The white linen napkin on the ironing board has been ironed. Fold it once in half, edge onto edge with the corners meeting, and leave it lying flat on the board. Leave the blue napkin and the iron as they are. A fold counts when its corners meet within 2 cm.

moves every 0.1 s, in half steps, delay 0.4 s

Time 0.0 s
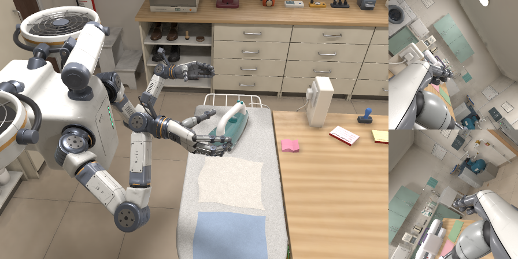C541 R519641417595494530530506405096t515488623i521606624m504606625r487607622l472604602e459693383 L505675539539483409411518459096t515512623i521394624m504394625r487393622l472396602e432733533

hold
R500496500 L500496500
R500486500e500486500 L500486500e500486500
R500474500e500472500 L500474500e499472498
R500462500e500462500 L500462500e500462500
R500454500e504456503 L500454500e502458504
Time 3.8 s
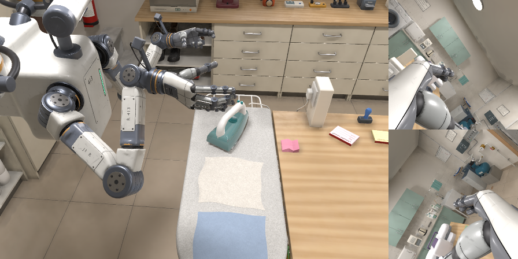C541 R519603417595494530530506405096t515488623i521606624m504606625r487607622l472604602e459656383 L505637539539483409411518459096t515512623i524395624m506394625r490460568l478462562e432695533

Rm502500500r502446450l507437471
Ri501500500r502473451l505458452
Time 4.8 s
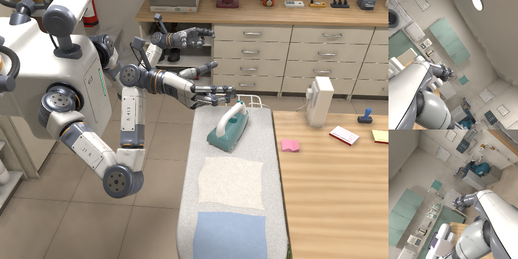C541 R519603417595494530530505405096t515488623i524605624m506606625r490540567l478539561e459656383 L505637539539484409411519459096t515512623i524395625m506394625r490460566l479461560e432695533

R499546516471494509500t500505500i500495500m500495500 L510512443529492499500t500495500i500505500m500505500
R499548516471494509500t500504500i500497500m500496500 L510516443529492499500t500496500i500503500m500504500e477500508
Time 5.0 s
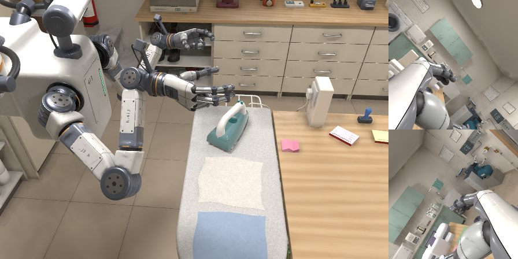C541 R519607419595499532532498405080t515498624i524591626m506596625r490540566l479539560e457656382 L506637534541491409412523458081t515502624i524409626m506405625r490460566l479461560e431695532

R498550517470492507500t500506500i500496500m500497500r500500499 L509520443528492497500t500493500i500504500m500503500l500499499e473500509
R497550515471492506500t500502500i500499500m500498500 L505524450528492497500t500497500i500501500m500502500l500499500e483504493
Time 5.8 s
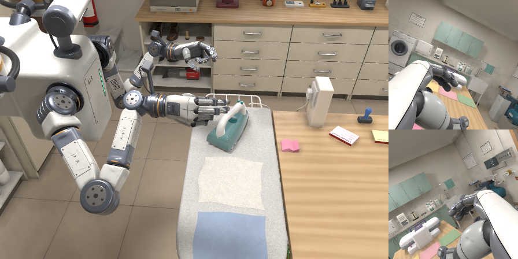C541 R518629426590524536543462418050t515515624i524580625m506581625r490540566l479539559e445660374 L511646509552527419418543462050t515485624i524420625m506420625r490460566l479461559e423697532

R493560513471494509500 L503542462529492499500l500500499e480498501
R493564513471494509500 L501544463529492499500e480500497
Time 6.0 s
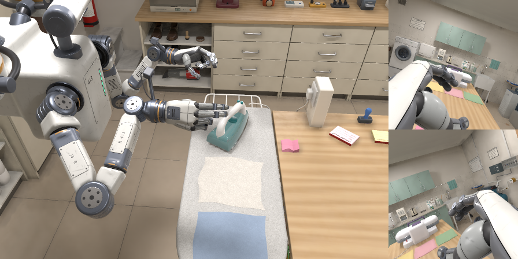C541 R517635428588531535546454424055t515512624i524582625m506582625r490540566l479539560e443661372 L511650504555535424420548464055t515488624i524418625m507418625r490459566l478461560e421697533

R492564511472492508500 L500546466529492499500e480502497
R492564511471492509500 L500550466528492497500e480502492
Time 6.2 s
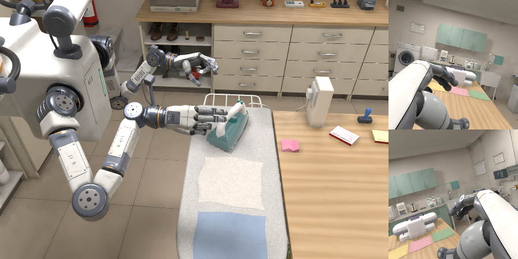C541 R517642429587537534549447431056t515512624i524582625m506582625r490540566l479539560e440661371 L512655500557542430421553468056t515488624i524418626m507418625r490460566l478461560e419698531

R491564509470494507500 L499552469529492499500e480502492
R489566510470494507500 L499552473529492499500e483500498
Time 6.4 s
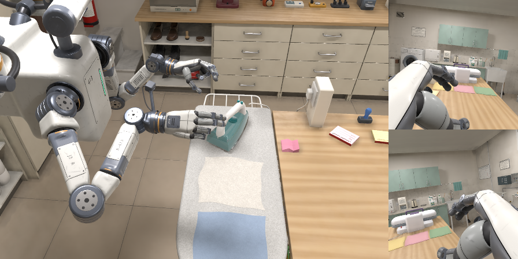C541 R515651430584545530553440440056t515512624i524582625m506582625r490540566l479539560e437662370 L512661495560551438423557472056t515489624i524418626m507418625r490460566l478461560e416697531

R489568510471494509500 L500554475529492499500e485498501
R489568510472494508500 L500556478529492499500e487498500
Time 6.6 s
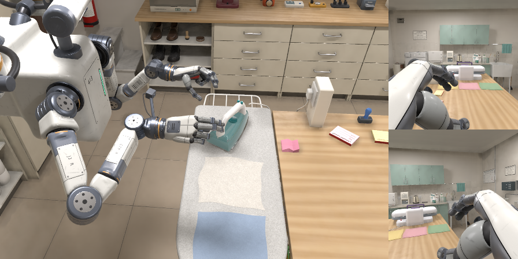C541 R515656431582549529556437447056t515512624i524582625m506582625r490540566l479539560e436662369 L512665492562555444424560475056t515489624i524418626m507418625r490460566l478461559e415697531

R489570508472494508500 L499556480529492499500e485500492
R489570508471494509500 L500558482528492497500e486500491
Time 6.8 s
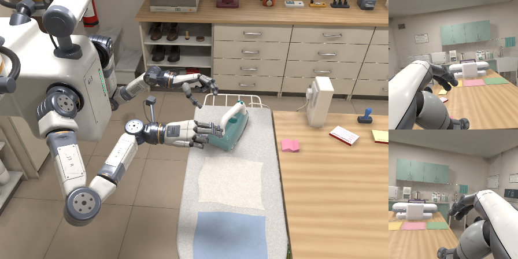C541 R514664432581554524559432456056t515512624i524582625m506582625r490540566l479539560e434663369 L512671489564560452425563480056t515489624i524418626m507418625r490460566l478461559e412698530

R486572507471494509500 L499560485528492497500e491500496
R486572507472492508500 L499558489529492499500e496500500
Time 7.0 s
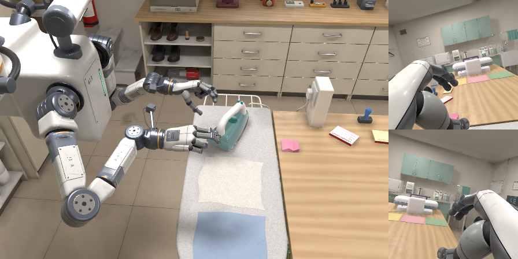C541 R512671433578559520562430465056t515512624i524582625m506582625r490540566l479539560e433664369 L512677487566565461426566484056t515489624i524418626m507418625r490460566l478461559e411697530

R486574507471492509500 L500560491529492499500e501498502
R485574506473494509500 L499560494527492499500e505498506
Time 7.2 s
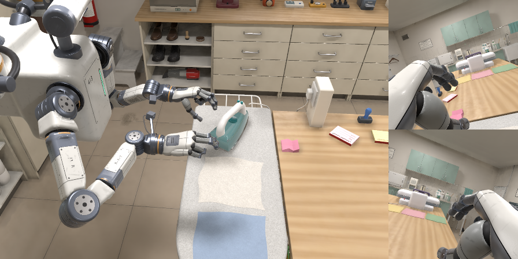C541 R510681434576564514565428476056t515512624i524582625m506582625r490540566l479539560e432666370 L512685485568568473428568490056t515489624i524418626m507418625r490460566l478461559e408697528

R484574504481496510500 L498562496520494503500e502500504
R480578504488498511500 L488568499514496509500e489500497
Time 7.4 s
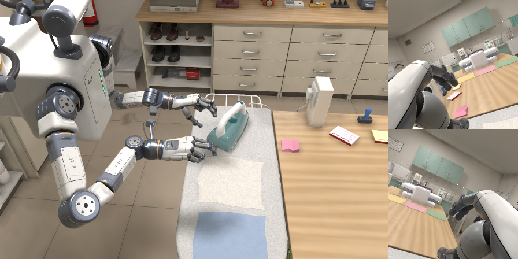C541 R509687434574566510567428483056t515512624i524582625m506582625r490540566l479539560e431667370 L512690484569569479428569494056t515489624i524418626m507418625r490460566l478461559e408697528

R472580503494498514500 L473576501507500514500
R465586502498500517500 L463584503502500517500
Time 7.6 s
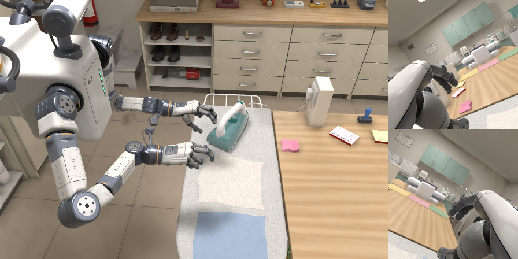C541 R507695435572569505570428493056t515512624i524582625m506582625r490540566l479539560e431669371 L512697483570571489429570499056t515489624i524418626m507418625r490460566l478461559e408697528

R461588503500500518500e490518512 L458590506499500516500
R470568502500500513500 L466572504499500512500
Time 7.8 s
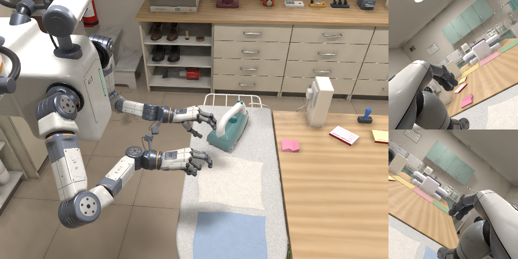C541 R505704435569572501572431499056t515512624i524582625m506582625r490540566l479539560e430670372 L512704483569572496428569503056t515489624i524418626m507418625r490460566l478461559e408697529

R487530500501500506500 L483534502501500506500
hold
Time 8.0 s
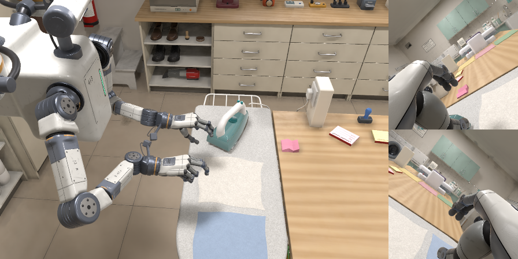C541 R502713435565576500576435501056t515512624i524582625m506582625r490540566l479539560e429673373 L508713483565576497424565504056t515489624i524418626m507418625r490460566l478461559e405697529

R500500500
hold
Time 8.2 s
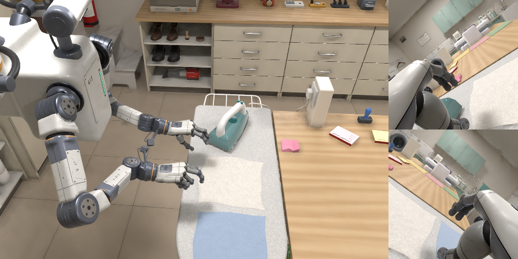C541 R497723436560580500580440501056t515512624i524582625m506582625r490540566l479539560e427675374 L503723484560580497420560504056t515489624i524418626m507418625r490460566l478461559e401696528

hold
R536504508500500496500 L537504501500500496500e543506513
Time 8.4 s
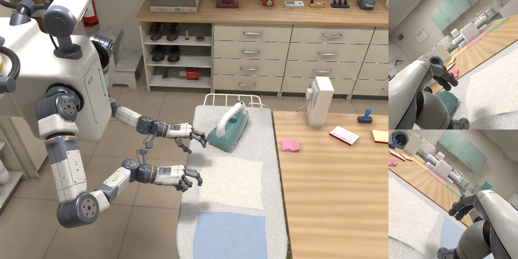C541 R496725436559581500581441500056t515512624i524582625m506582625r490540566l479539560e427676375 L502725484559581497419559504056t515489624i524418626m507418625r490460566l478461559e399696528

R571510515500500491500 L572510503500500491500e571512510
R580514515499500489500 L578516506499500489500e562510493
R567516512501500488500 L565518504497500490500e553506490
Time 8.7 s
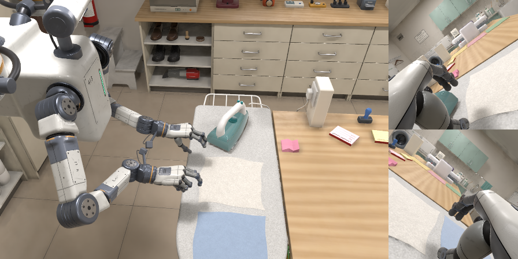C541 R496725436559581500581441500056t515512624i524582625m506582625r490540566l479539560e427676375 L502725484559581497419559504056t515489624i524418626m507418625r490460566l478461559e399696528

R553518506502500490500 L552520500498500492500e553504497
R546524501 L546524498499500494500e549502495
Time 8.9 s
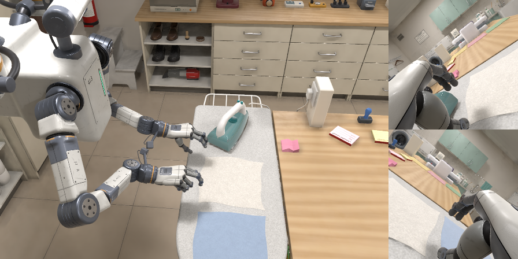C541 R499725436560580500580440500056t515512624i524582625m506582625r490540566l479539560e429676376 L505725484560580497420560504056t515489624i524418626m507418625r490460566l478461559e403696529

R539528497499500498500 L539530497e545500495
R529530496 L529530496e540498499
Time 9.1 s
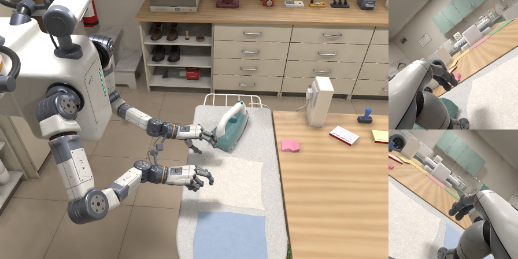C541 R508727438563578500578437501056t515512624i524582625m506582625r490540566l479539560e433679380 L514727484563578497423563504056t515489624i524418626m507418625r490460566l478461559e410698528

R514520497 L516520501e526498502
R504506500 Le510498502
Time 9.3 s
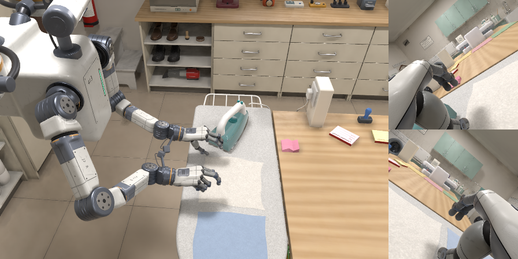C541 R514729439566575500575434500056t515512624i524582625m506582625r490540566l479539560e435680384 L520729484566575496425566504056t515489624i524418626m507418625r490460566l478461559e416698528

hold
hold
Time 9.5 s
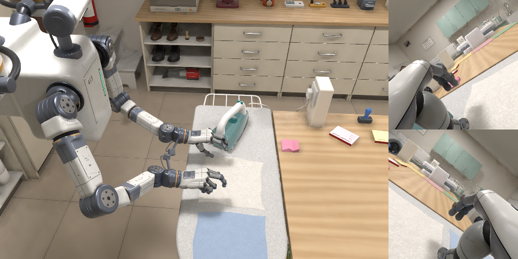C541 R519732439567575500575433500056t515512624i524582625m506582625r490540566l479539560e437681387 L525732484567575496426567504056t515489624i524418626m507418625r490460566l478461559e421698527

L500500500500498500500
R500502500 L500502500
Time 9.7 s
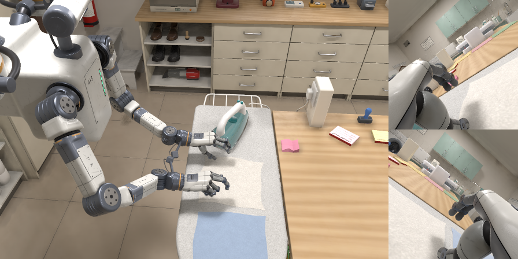C541 R521734439567575500575433500056t515512624i524582625m506582625r490540566l479539560e438682388 L527734484567575496426567504056t515489624i524418626m507418625r490460566l478461559e424698528

R500506500 L498504501
R500508500
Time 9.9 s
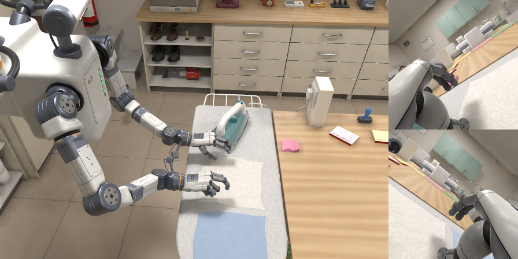C541 R521734439567575500575433501056t515512624i524582625m506582625r490540566l479539560e438682388 L527734484567575496426567504056t515489624i524418626m507418625r490460566l478461559e424698528

R500506500 L499504498
R498506501
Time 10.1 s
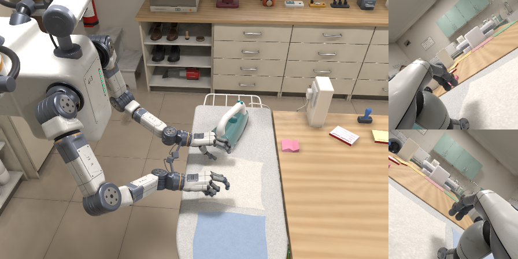C541 R521734439567575500575433501056t515512624i524582625m506582625r490540566l479539560e438682388 L527734484567574497426567503056t515489624i524418626m507418625r490460566l478461559e424698528

R498506501
R500506500 L500502500
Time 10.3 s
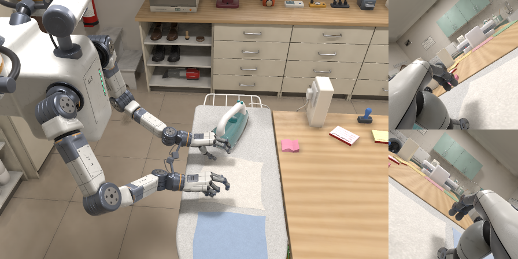C541 R521735439567574500574433501056t515512624i524582625m506582625r490540566l479539560e438682389 L527735484567574497426567503056t515489624i524418626m507418625r490460566l478461559e424698527

R500506500
R500506500 L500502500
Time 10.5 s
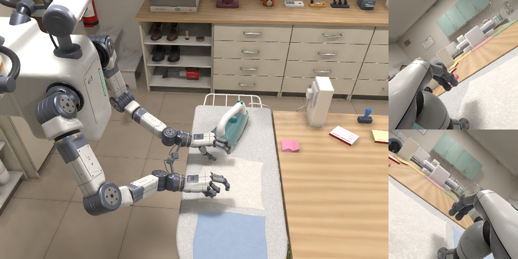C541 R521736439567574500574433501056t515512624i524582625m506582625r490540566l479539560e438682389 L527735484567575497426567503056t515489624i524418626m507418625r490460566l478461559e424698527

R500506500 L500502500
R500506500 L500504500
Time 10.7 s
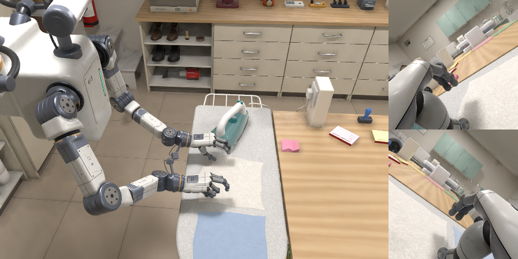C541 R521736439567574500574433501056t515512624i524582625m506582625r490540566l479539560e438682389 L527735484567575497426567503056t515489624i524418626m507418625r490460566l478461559e424698527

R500506500
hold
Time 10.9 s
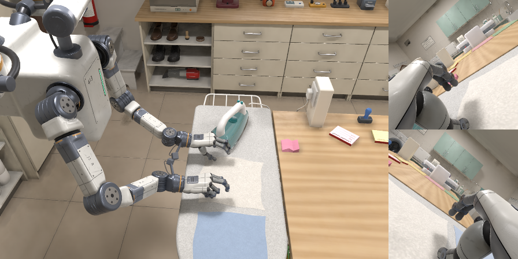C541 R521737439567575500575433501056t515512624i524582625m506582625r490540566l479539560e438683390 L527736484567574497426567503056t515489624i524418626m507418625r490460566l478461559e424698527

hold
hold
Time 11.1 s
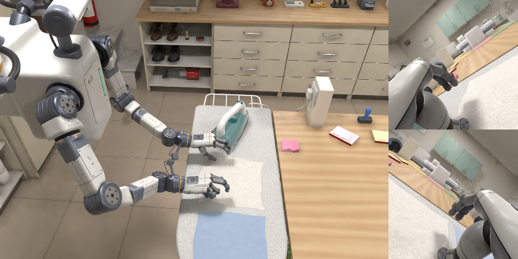C541 R521738439567574500574433501056t515512624i524582625m506582625r490540566l479539560e438683390 L527736484567574497426567503056t515489624i524418626m507418625r490460566l478461559e424698527

R500502500
R500504500 L500502500
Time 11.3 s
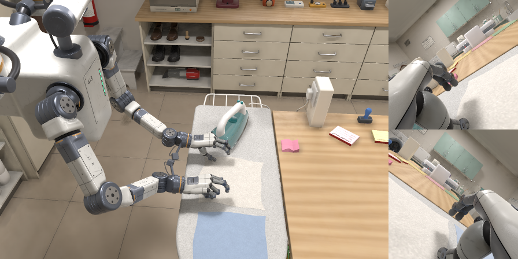C541 R521738439567574500574433501056t515512624i524582625m506582625r490540566l479539560e438683390 L527736484567575497426567503056t515489624i524418626m507418625r490460566l478461559e424698527

R500506500 L500504500
R500506500 L500504500
R500506500
R500508500 L500502500
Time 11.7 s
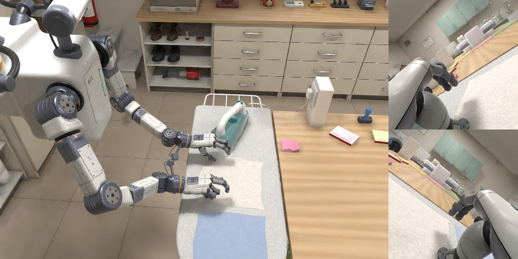C541 R521739439567575500575433501056t515512624i524582625m506582625r490540566l479539560e438683391 L527736484567574497426567503056t515489624i524418626m507418625r490460566l478461559e424698527

Rt500498500
hold
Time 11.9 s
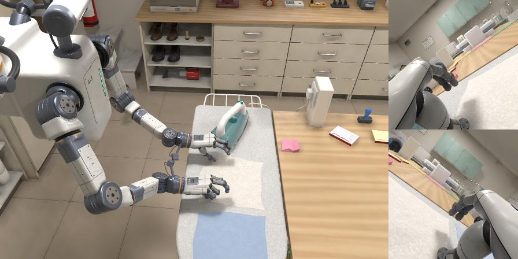C541 R521739439567574500574433500056t515512624i524582625m506582625r490540566l479539560e438683391 L527737484567575497426567503056t515489624i524418626m507418625r490460566l478461559e424698527

Rt500496500
Rt501495501
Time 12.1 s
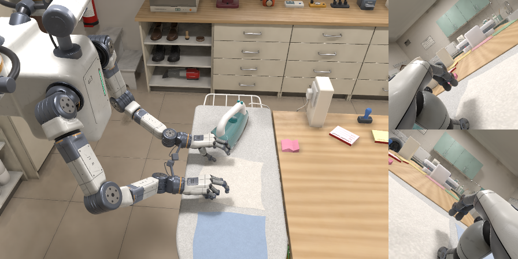C541 R521739439567574500574433501055t515513624i524582625m506582625r490540566l479539560e438683391 L527737484567574497426567503056t515489624i524418626m507418625r490460566l478461559e424698527

hold
Rt501494501 L502502499
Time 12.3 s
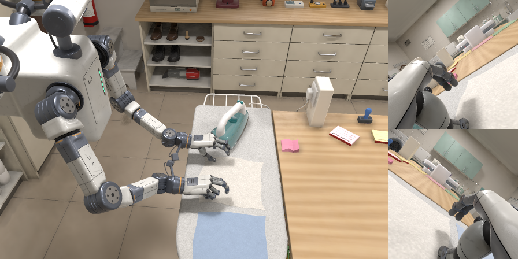C541 R521739439567575500575433501053t515514624i524582625m506582625r490540566l479539560e438684391 L527737484567574497426567503056t515489624i524418626m507418625r490460566l478461559e424698527

L502504499
Rt501493500
Rt501493500 L501502502
Rt501492500 L501504502
hold
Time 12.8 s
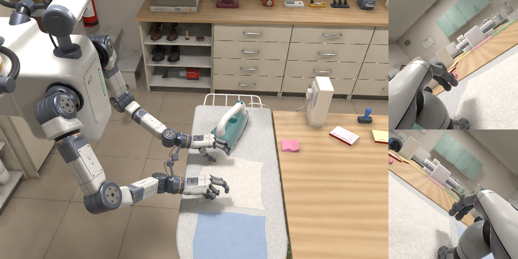C541 R521739439567575500575433500054t515514625i524582625m506582625r490540566l479539560e438684391 L527737484567574497426567503056t515489624i524418626m507418625r490460566l478461559e425698527

R502506499t501492500
hold
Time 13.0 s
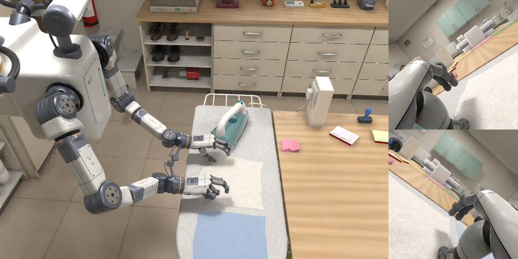C541 R521739439567575500575433500054t515514625i524582625m506582625r490540566l479539560e438684391 L527737484567574497426567503056t515489624i524418626m507418625r490460566l478461559e425698527

Rt501491500
hold
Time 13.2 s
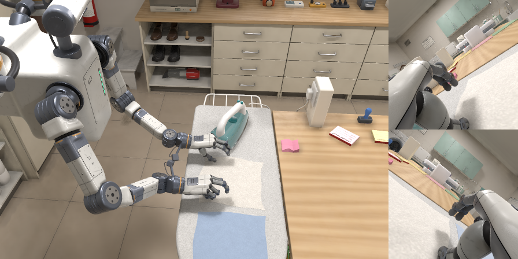C541 R521739439567575500575433500055t515513624i524582625m506582625r490540566l479539560e438684391 L527738484567575497426567503055t515488624i524418626m507418625r490460566l478461559e425698527

Lt500502500
R490506498 L491502500
R472506499 L472502499
R457506500t501491499 L457502500
R453506500500500500500t500490499 L453502500t499504500
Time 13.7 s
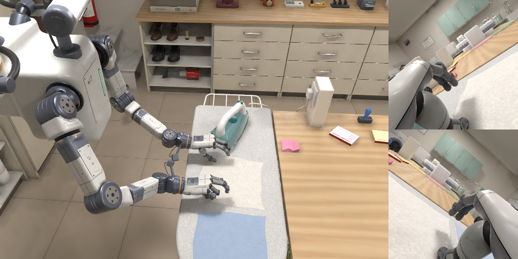C541 R521739439567574500574433500055t515512625i524582625m506582625r490540566l479539560e438683391 L527738484567575497426567503055t515488624i524418626m507418625r490460566l478461559e425698527

R454506499 L453502500
R454508499 L453502500
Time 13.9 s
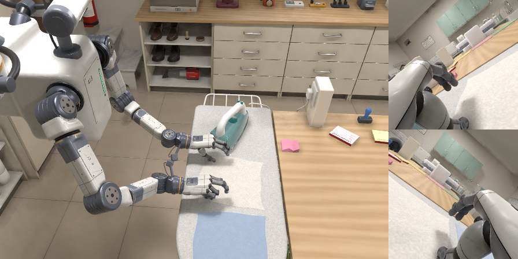C541 R519739439567574500574433500055t516513625i524582625m506582625r490540566l479539560e437684390 L524738484567575497425567503054t515487624i524418626m507418625r490460566l478461559e422698528

R453508500t499490500 L453502500t499505500
R453508500 L453504500
